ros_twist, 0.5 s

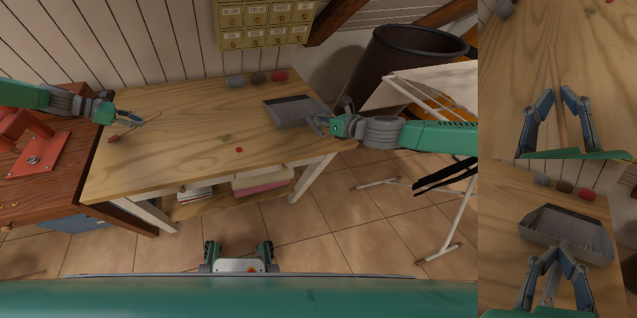R 582 -295 88, 79 37 -49, 42 -91 0, 1. L 594 392 65, 30 -69 -66, -93 -38 -3, 14. Base. Head 0 55. Camera 116 0 497, 57 0 -82, 0 -100 0

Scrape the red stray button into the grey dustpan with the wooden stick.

right_twist: {linear: {x: 0.063, y: -0.002, z: -0.027}, angular: {x: -0.04, y: 0.10, z: -0.31}}
right_gripper: {position: 0.055}
left_twist: {linear: {x: 0.000, y: 0.001, z: 0.000}, angular: {x: 0.00, y: 0.00, z: 0.00}}
left_gripper: {position: 0.001}
cmd_vel: {linear: {x: 0.000, y: 0.000}, angular: {z: 0.000}}
head: {pan: 0.00, tilt: 0.00}
